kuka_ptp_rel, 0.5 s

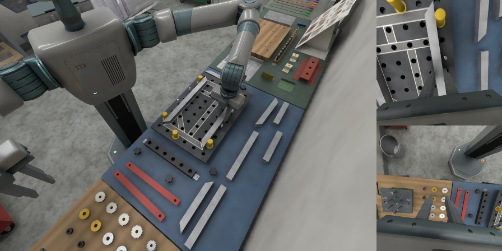R joints 107 63 -78 128 -66 106 -124, 425 -314 257, 0 0 -100, -24 97 0, 38. L joints 105 66 -112 125 90 -80 -14, 475 355 60, 1 0 -100, 95 30 1, 25. Torso joints 673. Base. Camera 771 -50 755, -44 30 -85, 60 80 -2

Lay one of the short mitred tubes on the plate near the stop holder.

L: PTP_REL {A1 0.63, A2 0.01, A3 -0.04, A4 -0.03, A5 0.54, A6 -0.26, A7 -0.06}
L: GRIP(35.7)
